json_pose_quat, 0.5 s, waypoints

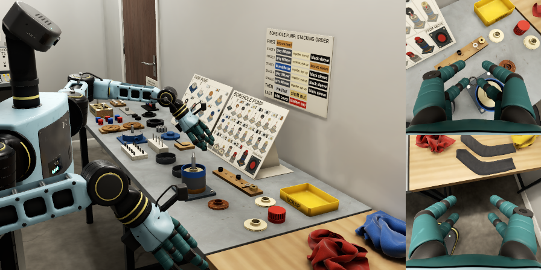R 476 -329 240, 60 22 -77, 34 -94 0, 56, tips 19 -36 131, 19 36 131, -19 36 131, -19 -36 131. L 458 530 176, 65 -2 -76, -3 -100 0, 28, tips 19 22 131, 19 -22 131, -19 -15 131, -19 15 131. Base. Camera 549 -1050 708, -6 95 -30, 100 7 0
{"right": {"position": [0.476, -0.329, 0.240], "rotation": [0.060, -0.926, -0.161, -0.336], "gripper": 0.056, "thumb": [0.019, -0.036, 0.131], "index": [0.019, 0.036, 0.131], "middle": [-0.019, 0.036, 0.131], "ring": [-0.019, -0.036, 0.131]}, "left": {"position": [0.458, 0.530, 0.176], "rotation": [0.004, 0.939, -0.017, 0.344], "gripper": 0.028, "thumb": [0.019, 0.022, 0.131], "index": [0.019, -0.022, 0.131], "middle": [-0.019, -0.015, 0.131], "ring": [-0.019, 0.015, 0.131]}, "base": [0.000, 0.000, 0.000]}

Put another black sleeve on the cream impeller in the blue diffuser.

{"right": {"gripper": 0.057, "thumb": [0.019, -0.037, 0.131], "index": [0.019, 0.037, 0.131], "middle": [-0.019, 0.037, 0.131]}, "left": {"position": [0.423, 0.482, 0.196], "rotation": [0.013, 0.938, -0.030, 0.344], "middle": [-0.019, -0.002, 0.126], "ring": [-0.019, 0.000, 0.125]}}
